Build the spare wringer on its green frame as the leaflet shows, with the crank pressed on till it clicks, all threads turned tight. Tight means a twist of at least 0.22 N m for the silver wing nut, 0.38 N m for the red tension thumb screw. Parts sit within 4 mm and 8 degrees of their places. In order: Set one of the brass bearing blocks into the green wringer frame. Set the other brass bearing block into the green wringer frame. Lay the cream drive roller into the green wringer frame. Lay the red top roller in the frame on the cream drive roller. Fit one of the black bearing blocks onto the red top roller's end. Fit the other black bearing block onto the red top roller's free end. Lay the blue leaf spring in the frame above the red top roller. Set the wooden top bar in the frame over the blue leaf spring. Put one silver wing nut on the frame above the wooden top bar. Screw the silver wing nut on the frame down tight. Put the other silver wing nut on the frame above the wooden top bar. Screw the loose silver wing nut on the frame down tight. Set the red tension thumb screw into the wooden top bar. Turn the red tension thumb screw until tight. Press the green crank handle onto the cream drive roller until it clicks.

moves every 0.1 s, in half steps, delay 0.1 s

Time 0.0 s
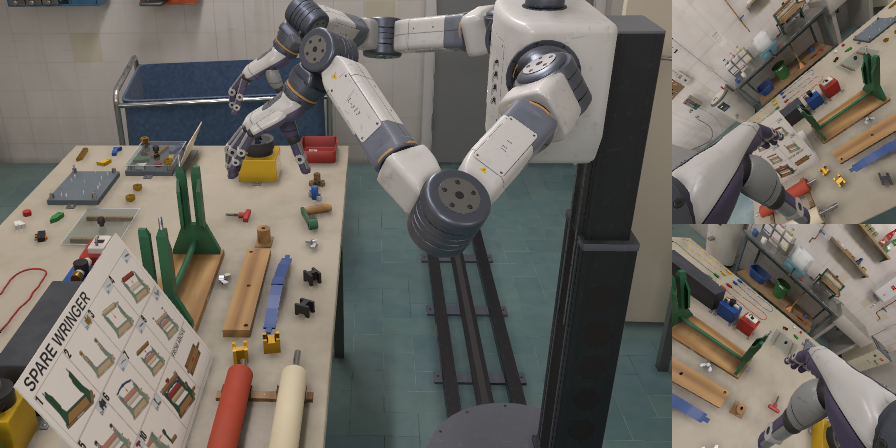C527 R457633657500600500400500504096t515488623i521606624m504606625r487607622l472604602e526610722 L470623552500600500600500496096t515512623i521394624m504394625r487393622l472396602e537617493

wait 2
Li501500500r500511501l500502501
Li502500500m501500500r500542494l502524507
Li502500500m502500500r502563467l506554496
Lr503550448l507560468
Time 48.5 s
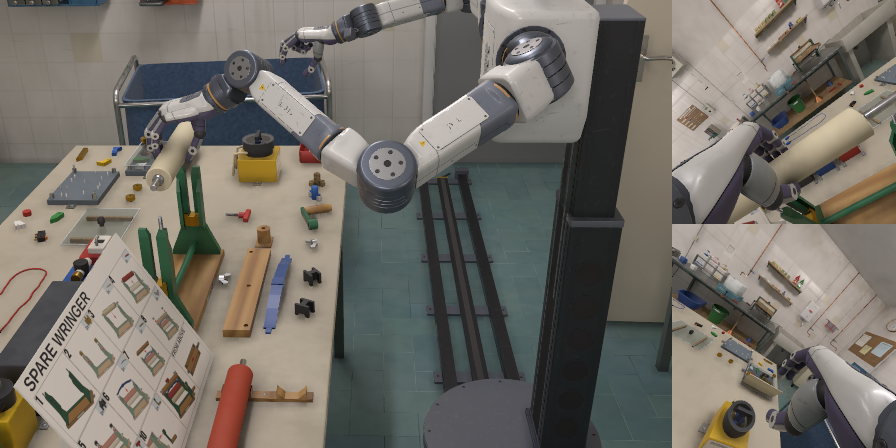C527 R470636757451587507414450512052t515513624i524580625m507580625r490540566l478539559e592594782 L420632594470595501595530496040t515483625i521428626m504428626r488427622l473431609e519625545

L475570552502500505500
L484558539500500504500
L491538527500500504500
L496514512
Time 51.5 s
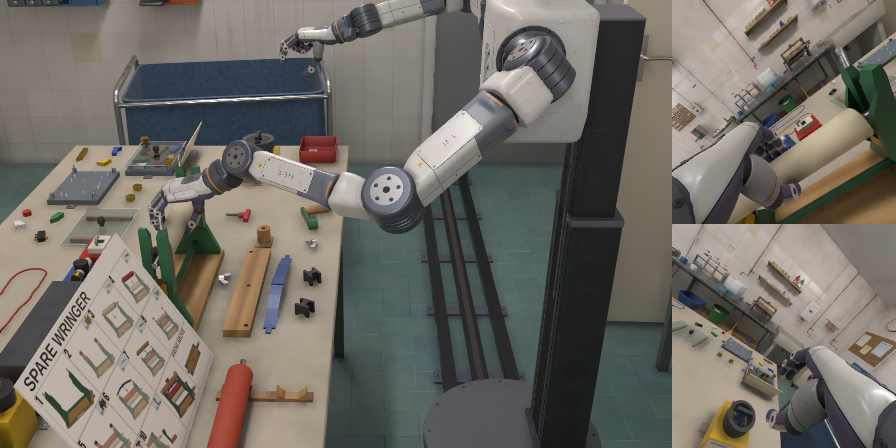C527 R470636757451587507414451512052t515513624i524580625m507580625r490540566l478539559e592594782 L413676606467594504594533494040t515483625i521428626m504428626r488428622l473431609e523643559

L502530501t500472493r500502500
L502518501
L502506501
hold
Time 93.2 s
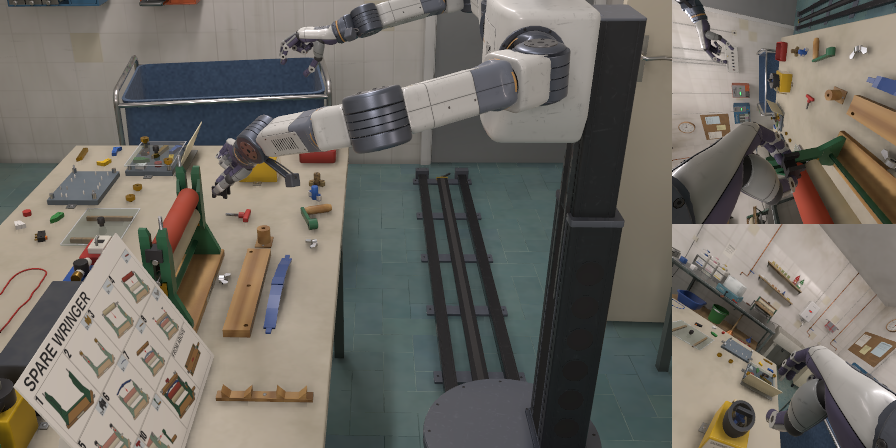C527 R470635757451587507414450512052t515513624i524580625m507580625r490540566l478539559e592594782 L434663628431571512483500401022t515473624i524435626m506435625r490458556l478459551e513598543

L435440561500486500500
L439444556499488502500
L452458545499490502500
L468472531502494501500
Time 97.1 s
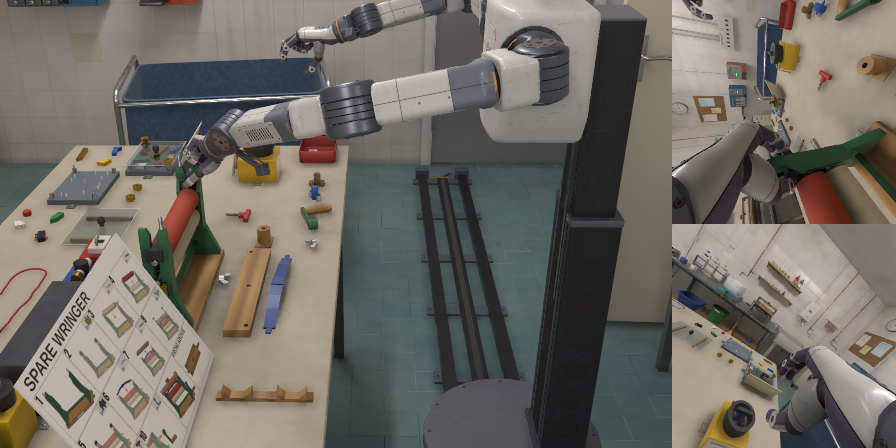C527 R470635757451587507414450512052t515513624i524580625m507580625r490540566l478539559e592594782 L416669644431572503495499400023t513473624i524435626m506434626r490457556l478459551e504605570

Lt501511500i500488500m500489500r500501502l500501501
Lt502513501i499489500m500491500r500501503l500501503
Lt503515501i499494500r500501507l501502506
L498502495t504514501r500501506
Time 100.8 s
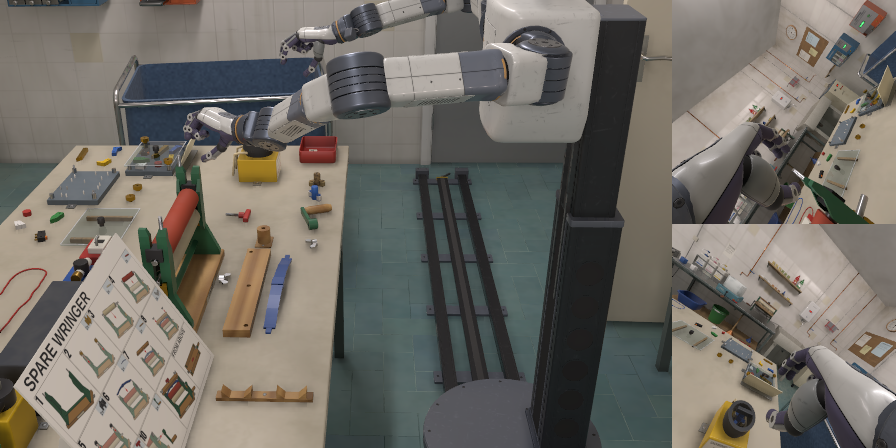C527 R470635757451587507414450512052t515513624i524580625m507580625r490540566l478539559e592594782 L424647641435573523554565446044t515483624i523423626m506424625r490460566l478461559e507590556

L522498448506470476500e511466479
L527502449505472473500
L529506449505472473500e514472478
L529516449505472473500e514486473
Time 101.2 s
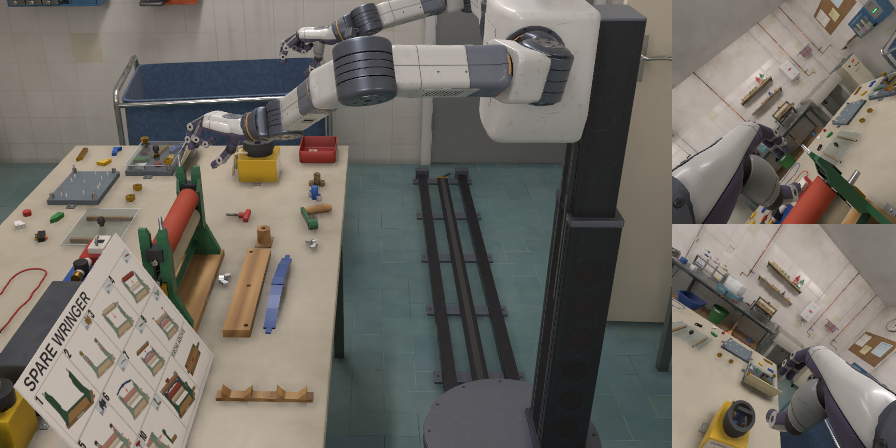C527 R470636757451587507414450512052t515513624i524580625m507580625r490540566l478539559e592594782 L428648631444581515572557460044t515483624i523423626m506424625r490460566l478461559e510583551

L535532450501476471500e511494479
L540548453500478470500e511508474
L545568460500482470500e508526477
L550584465497486471500e504530484
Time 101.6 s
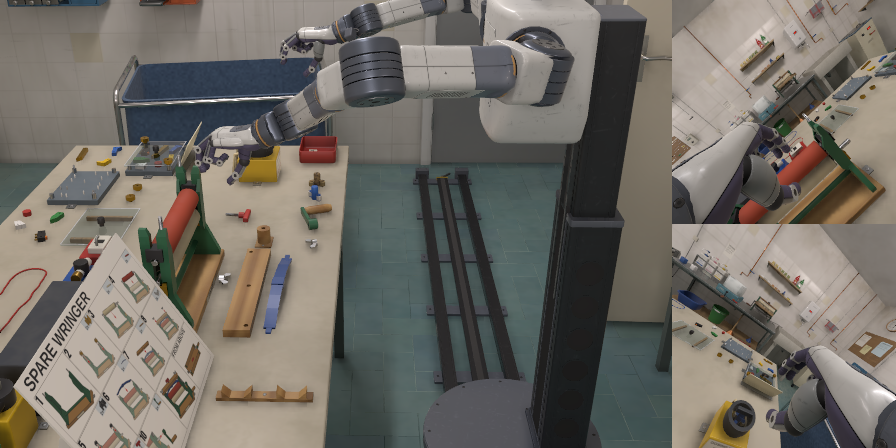C527 R470636757451587507414450512052t515513624i524580625m507580625r490540566l478539559e592595782 L436654621459591508588542476044t515483624i523423626m506424625r490460566l478461559e512582546

L552594466497488471500e501526494
L551594468497488471500e504542488
Re500498500 L548590469496488473500e506550485
L548590469496490473500e502540492
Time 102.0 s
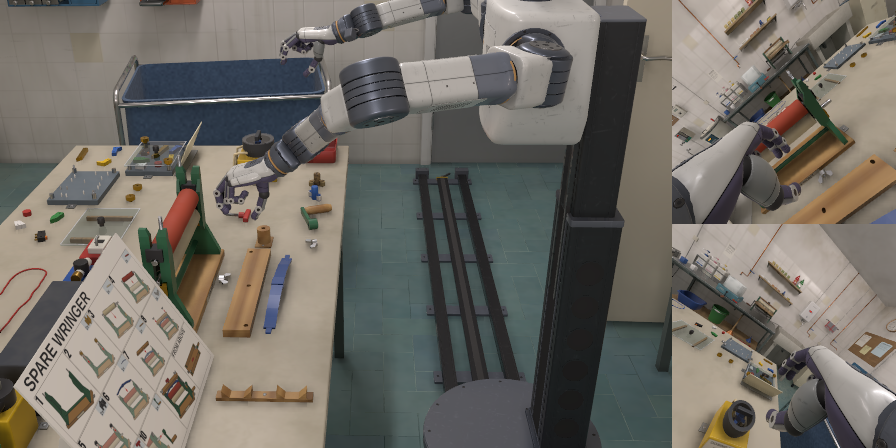C527 R470636757451587507414450512052t515513624i524580625m507580625r490540566l478539559e592595782 L449675613480598503597520486044t515483624i523423626m506424625r490460566l478461559e513589543

L546586468497490476500e501528498
L544580471499490477500e501530498
Re500498500 L533558481498492483500e505534494
L521540486498496487500e506532492
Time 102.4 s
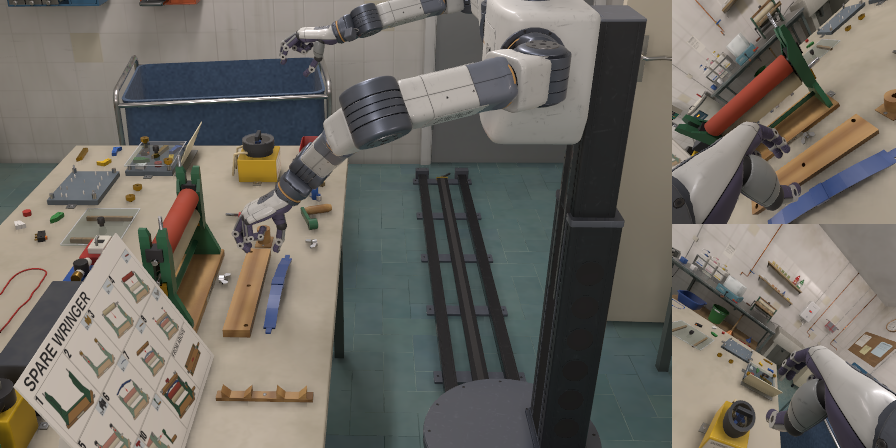C527 R470635757451587507414450512052t515513624i524580625m507580625r490540566l478539559e592595782 L458690607495600501600505492044t515483624i523423626m506424625r490460566l478461559e514597542

L508516493e505518496
L504508497e505512496
Le500500500
hold
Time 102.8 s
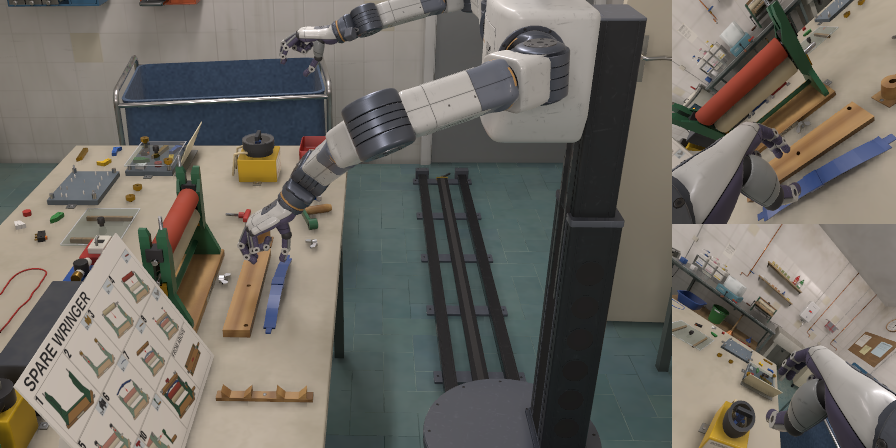C527 R470635757451587507414450512052t515513624i524580625m507580625r490540566l478539559e592594782 L461696605501600500600499493044t515483624i523423626m506424625r490460566l478461559e515601540

hold
hold
hold
L507516504
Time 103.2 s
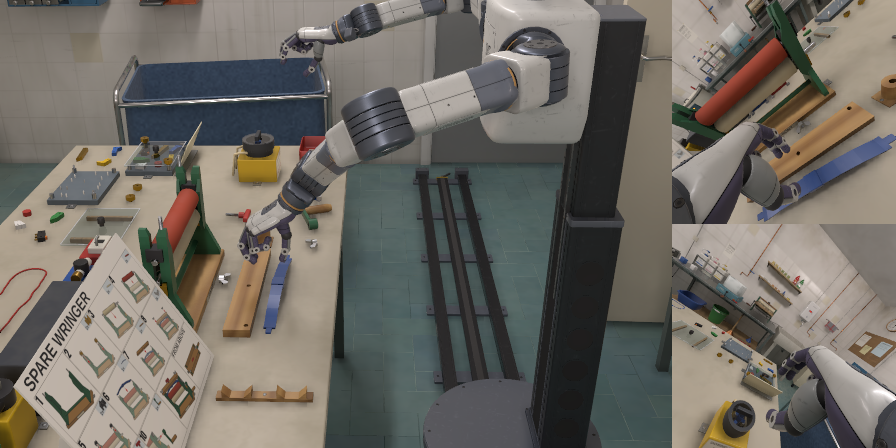C527 R470635757451587507414450512052t515513624i524580625m507580625r490540566l478539559e592595782 L461696605500600500600500493044t515483624i523423626m506424625r490460566l478461559e515601541

L514532507
L518544509
L516546508
L512544506
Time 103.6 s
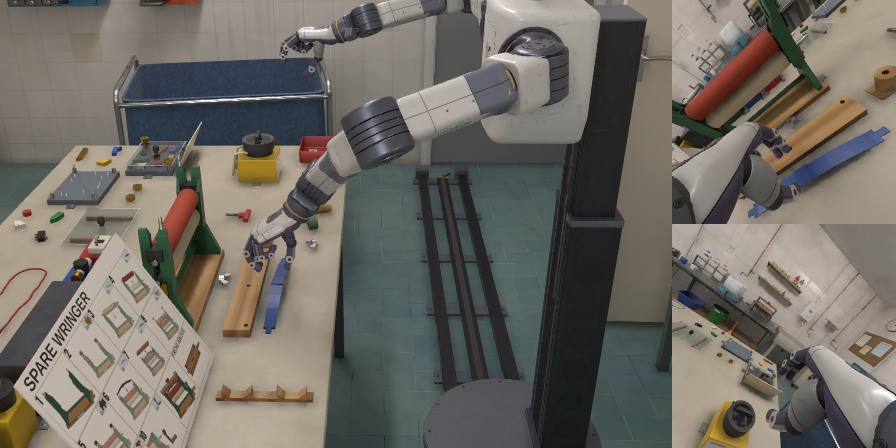C527 R470635757451587507414450512052t515513624i524580625m507580625r490540566l478539559e592595782 L463702607501600500600499493044t515483624i523423626m506424625r490460566l478461559e515605542

L508538502
L504532500
L504528502e500516509
L501516503e497506510
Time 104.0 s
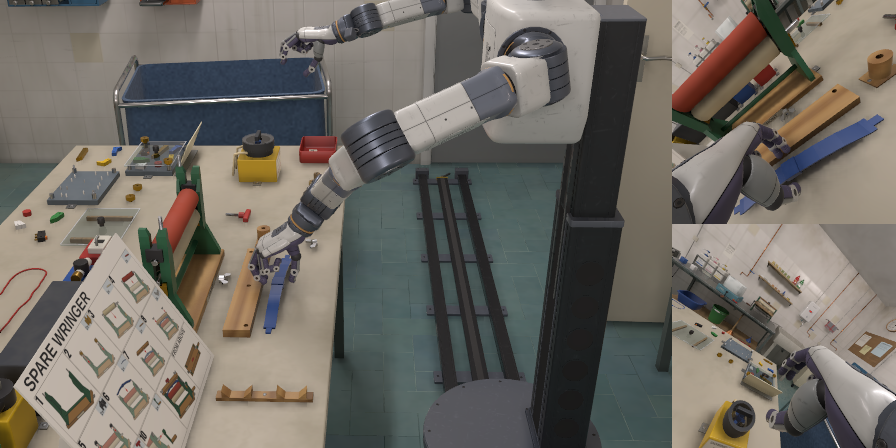C527 R470635757451587507414450512052t515513624i524580625m507580625r490540566l478539559e592595782 L465710607501600500600499493044t515483624i523423626m506424625r490460566l478461559e515611543

hold
hold
hold
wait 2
Lt500488500i500513500m500512500
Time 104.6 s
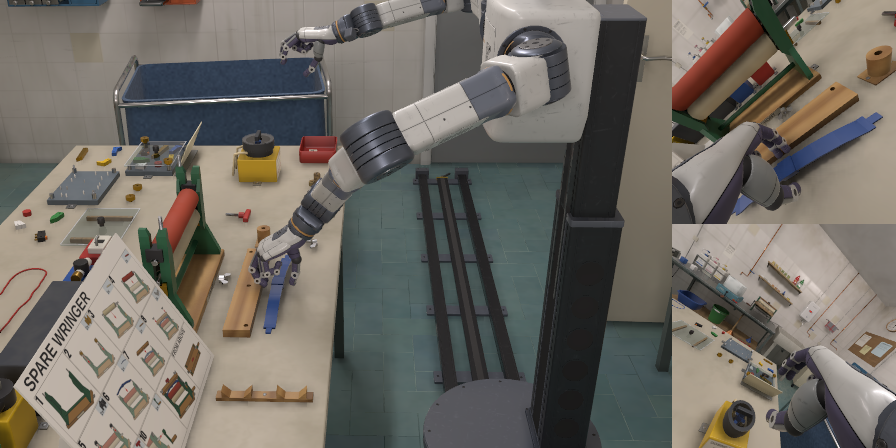C527 R470635757451587507414450512052t515513624i524580625m507580625r490540566l478539559e592594782 L465711608500600500600500493044t515483624i523423626m506424625r490460566l478461559e515612545

hold
Lt500489500i500513500m500513500
Lt500496500i500504500m500506500
Lt500496499i500504499m500502499
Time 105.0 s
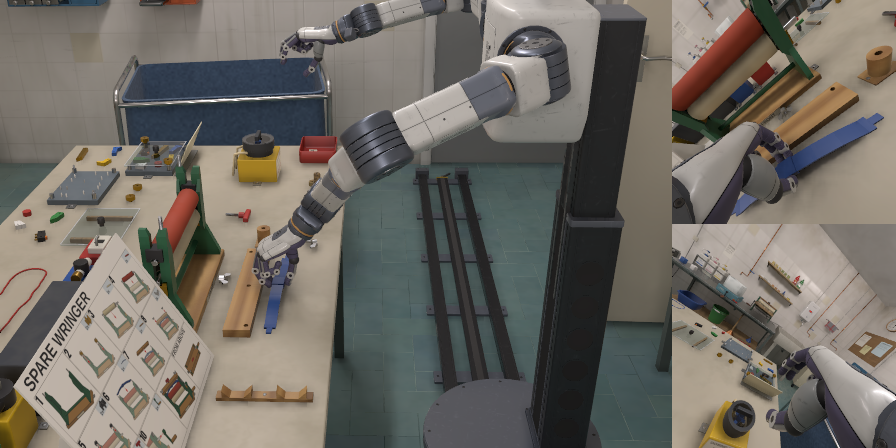C527 R470635757451587507414450512052t515513624i524580625m507580625r490540566l478539559e592594782 L465711608500600500600500493023t515473625i524435626m506435626r490460566l478461559e515612545

Lt501484495i499508497m500506496r500500498l501500498
Lt502474491i498513495m499511494r500500497
Lt503473489i498515494m499512494r500500497l501499497
L500500500t503472490i498516495m499514495r500500497
Lr500500497l501500498
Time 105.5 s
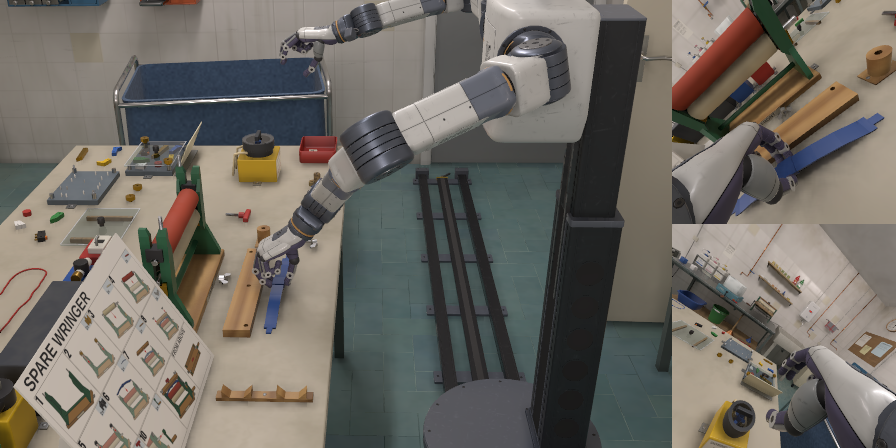C527 R470635757451587507414450512052t515513624i524580625m507580625r490540566l478539559e592594782 L465711608501600500600499493020t515472624i524436626m506436625r490460563l479461557e515612545

Lr500500497l500500498
Lr500500497l500500498
hold
L498496499t503471489r500499497l500499498
